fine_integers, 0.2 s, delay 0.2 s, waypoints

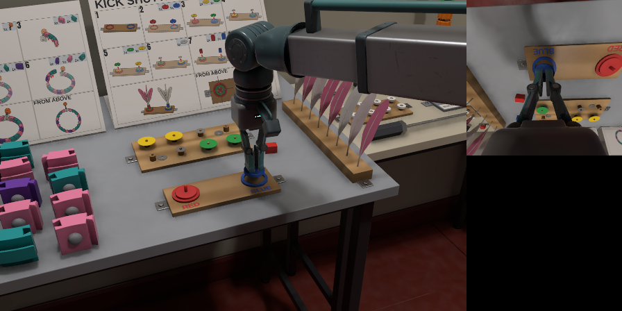R 691 308 51, -1 0 -100, 0 100 0, 5. Base. Camera -84 603 585, 81 -26 -53, -33 -94 -3
69128,30825,5070,20,-31346,16,453,0,0,0

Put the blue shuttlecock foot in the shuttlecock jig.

69139,30815,3413,1,-31417,1,0,-43,-3,2
